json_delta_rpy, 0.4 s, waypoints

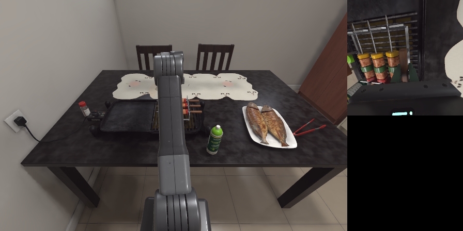R 733 9 152, -16 -1 -99, 99 4 -16, 17. Base. Head 2 40. Camera -81 3 671, 76 2 -65, 3 -100 0

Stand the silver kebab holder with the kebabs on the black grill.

{"arm": {"position": {"x": 0.0, "y": 0.0, "z": -26.0}, "rotation": {"roll": -0.1, "pitch": 1.3, "yaw": -0.1}, "grip": 0.00}, "base": {"forward": 0.2, "left": 0.0, "turn_left": 0.0}, "head": {"pan": -0.2, "tilt": 0.0}}
